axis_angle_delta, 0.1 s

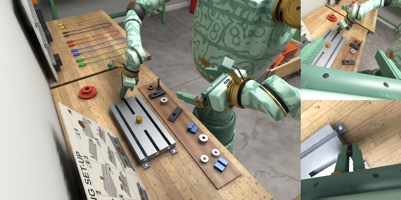R 488 -142 61, 35 -14 -93, -34 -94 1, 9. L 381 212 327, 14 -91 -38, -96 -22 16, 110. Base. Camera 694 546 688, -33 -65 -69, -88 48 -3

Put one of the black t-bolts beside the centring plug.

right position: 0.0 0.6 0.2; rotation: 0.98 -0.13 0.14 0.6; gripper: 0.0
left position: 0.0 0.1 0.0; rotation: -0.95 -0.30 -0.03 0.1
base: 0.0 0.0 0.0
